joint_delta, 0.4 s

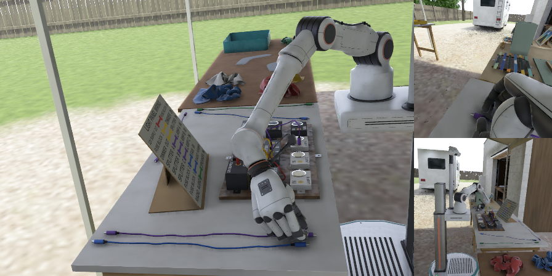R joints -53 65 66 46 60 -87, 317 663 8, -50 -1 -86, -3 100 0, 3, tips 25 49 153, 25 85 156, 9 61 103, -14 57 92, -30 56 83. Torso joints 586. Base. Camera 318 1668 687, 21 -91 -36, -98 -18 -11

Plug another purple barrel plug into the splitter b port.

R500511497512492491502t499498502i500501501m500500502r500500502l500500501 B500500500
